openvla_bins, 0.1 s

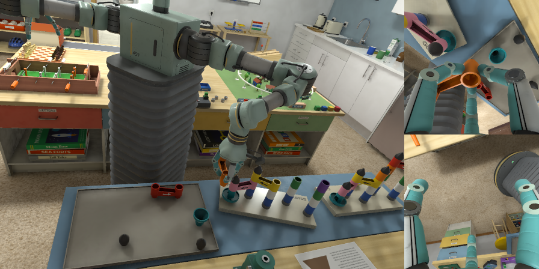R -769 -482 1213, -17 81 55, 85 41 -33, 142, tips 0 -82 147, 71 41 147, -71 41 147. L 80 139 875, -17 82 55, 2 56 -83, 25, tips 0 20 145, 19 -10 145, -18 -10 146. Base. Camera 777, 17 -82 -55

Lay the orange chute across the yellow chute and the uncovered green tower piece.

128 128 128 128 128 128 255 128 128 128 128 128 128 128 128 128 144 123 129 132 105 113 19 128 128 128 128 128 128 128 128 128 128 128 128
